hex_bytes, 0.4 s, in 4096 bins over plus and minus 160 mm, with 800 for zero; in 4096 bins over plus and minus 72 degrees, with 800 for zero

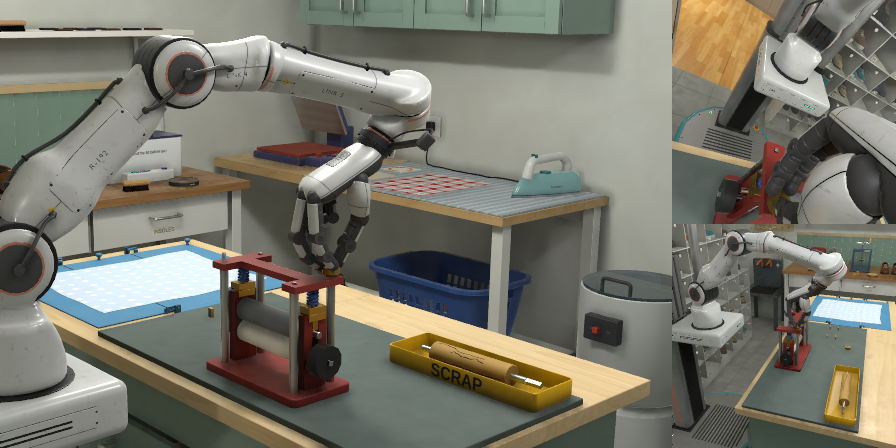R 3 419 1658, 1 100 0, -93 1 -37, 2, tips 13 58 172, 33 74 175, 9 89 178, -14 61 80, -31 59 72. Base. Camera 660, 0 21 98, 100 -1 0

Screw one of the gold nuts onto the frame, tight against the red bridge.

8068027FD7FE7FD98CFFF801805803800800800800800800800800800800800800800800800
